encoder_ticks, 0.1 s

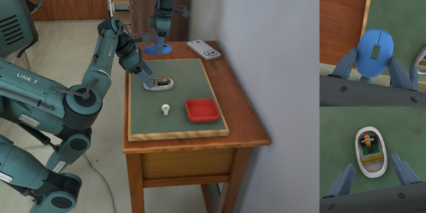R joints 62 9 -74 100 31 -98 76, 486 36 54, 54 1 -84, 3 -100 0, 69. L joints 87 33 -87 76 -87 97 -134, 524 189 92, -14 0 -99, 4 -100 0, 59. Torso joints 267. Base. Camera 485 -769 570, 4 78 -62, 100 -4 0
2750,2147,1201,3184,2398,935,2911,69,3040,2423,1058,2917,1057,3146,521,59,267,0,0,2048

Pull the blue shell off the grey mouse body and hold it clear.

2778,2121,1258,3114,2507,903,2856,29,3040,2423,1057,2917,1057,3146,521,47,267,0,0,2048
